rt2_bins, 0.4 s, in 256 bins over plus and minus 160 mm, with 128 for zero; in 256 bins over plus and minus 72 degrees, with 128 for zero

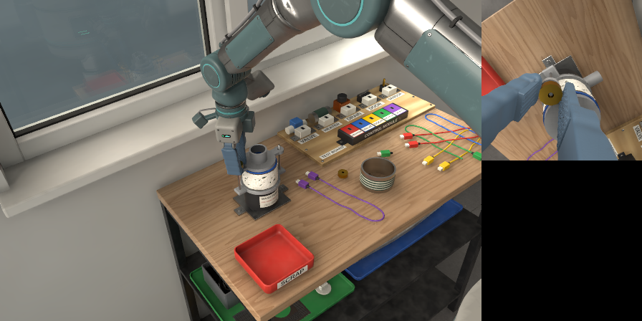R 723 28 148, 6 -7 -100, 66 -74 9, 25. Camera 25 460 783, 67 -42 -61, -58 -81 -8

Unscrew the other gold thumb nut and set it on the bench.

0 129 128 128 128 128 140 255
